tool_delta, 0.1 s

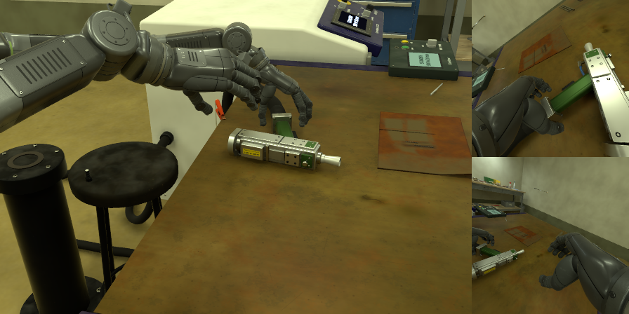R -22 317 742, 30 85 44, 93 -36 4, 55, tips 15 11 124, 21 82 125, 4 82 125, -12 82 121, -28 84 110. L 98 531 1101, 0 99 -11, -100 1 7, 81, tips 15 -1 124, 21 -93 125, 4 -101 124, -13 -93 122, -27 -92 108. Camera 572, -1 50 87, 100 3 0

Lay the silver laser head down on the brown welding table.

R500500500500500500501t500500500i500500500m500500500r500500500l500500500 L501507456500500500499t500501500i500499500m500507501r500499500l500498499
